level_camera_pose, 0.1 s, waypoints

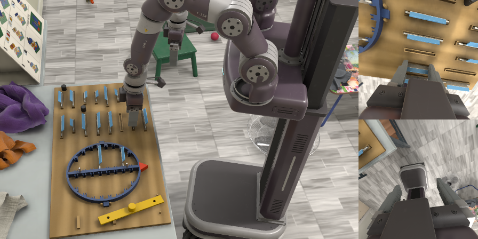R 38 984 1317, 0 100 0, 14 0 99, 94. L -104 1034 1034, -9 100 -1, -17 0 99, 54. Base. Camera 1072, 4 71 70, 100 -5 0
R510746579500600500514500599094 L474759508491600499483500599054 B500500500

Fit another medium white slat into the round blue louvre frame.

L474752507491600498483500599046 B500500499
